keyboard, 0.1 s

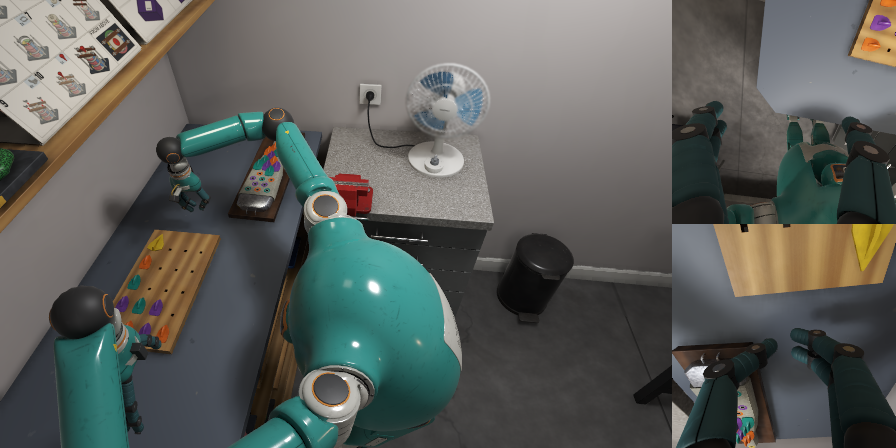R -455 900 935, 1 99 11, -99 -1 16, 14, tips 0 -16 145, 12 15 146, -12 16 147. L -353 719 298, 0 100 0, -2 0 100, 126, tips 0 75 145, 12 -74 147, -12 -74 147. Base. Camera 1002, -1 73 69, 100 2 0

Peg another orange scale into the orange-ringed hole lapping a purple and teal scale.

R> a15 s17 x1
